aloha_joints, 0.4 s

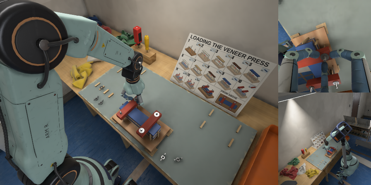R joints -7 11 121 -2 40 61, 380 48 132, 0 0 -100, 61 -79 0, 29, tips 0 -23 132, 19 11 133, -20 11 132. Torso joints 262. Base. Camera 91 -270 741, 43 43 -79, 64 -76 -7
[-0.125, 0.195, 2.105, -0.034, 0.695, 1.062, 0.20, 0.000, -0.023, 0.132, 0.019, 0.011, 0.133, -0.020, 0.011, 0.132, 0.262, 0.000, 0.000, 0.000]

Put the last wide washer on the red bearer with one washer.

[-0.158, 0.137, 2.067, -0.037, 0.791, 1.095, 0.20, 0.000, -0.023, 0.132, 0.020, 0.011, 0.132, -0.020, 0.011, 0.132, 0.262, 0.000, 0.000, 0.000]
